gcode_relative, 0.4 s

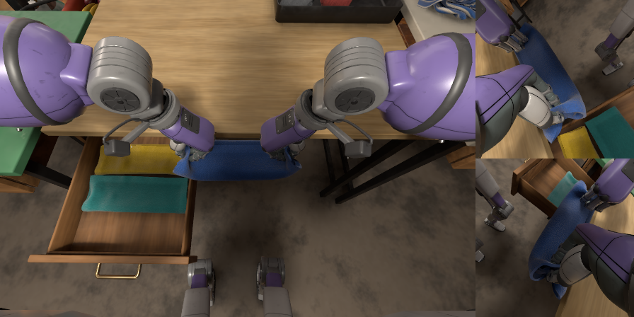R 341 -104 873, 5 -32 -95, 3 95 -32, 4, tips 13 34 125, 20 52 125, 3 54 126, -13 47 122. L 342 108 872, 6 32 -94, -2 95 32, 4, tips 15 -35 125, 21 -55 126, 4 -53 127, -13 -47 121. Base. Head 0 66. Camera 148 1 1286, 41 0 -91, 0 -100 0

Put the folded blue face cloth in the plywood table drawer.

T1 G91 G1 X0.0 Y0.0 Z0.0 A0.0 B0.0 C0.0 S0.0
T2 G91 G1 X0.0 Y0.0 Z0.0 A0.0 B0.0 C0.0 S0.0
M100 (base) -17.7 68.8 0.0
